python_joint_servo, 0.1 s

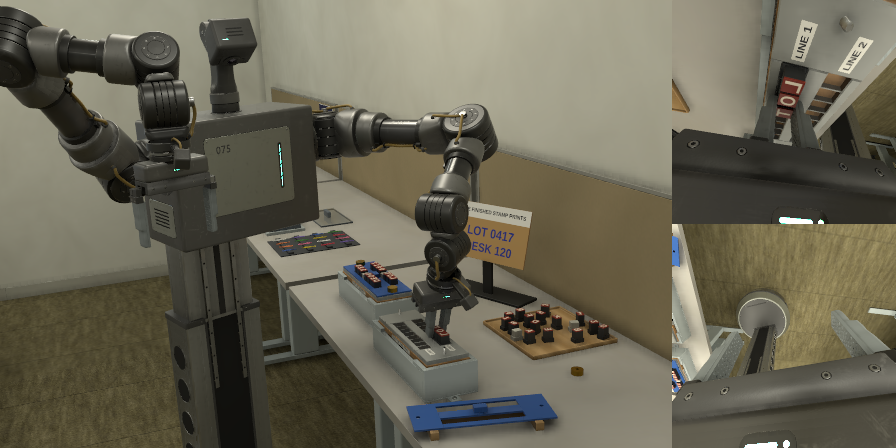R joints -28 140 48 121 -70 39 161, 421 -319 429, 0 0 -100, 0 -100 0, 110. L joints 95 20 -124 95 -69 17 -38, 457 223 100, -30 11 -95, -34 -94 0, 18. Torso joints 835. Base. Camera 1559 -852 750, -77 58 -26, 61 79 -6
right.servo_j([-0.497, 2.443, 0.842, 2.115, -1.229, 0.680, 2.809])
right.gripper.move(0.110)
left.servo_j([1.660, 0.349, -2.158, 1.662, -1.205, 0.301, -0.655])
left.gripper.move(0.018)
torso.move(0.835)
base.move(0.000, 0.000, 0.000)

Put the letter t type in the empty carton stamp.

left.servo_j([1.660, 0.349, -2.158, 1.661, -1.205, 0.301, -0.656])
left.gripper.move(0.029)
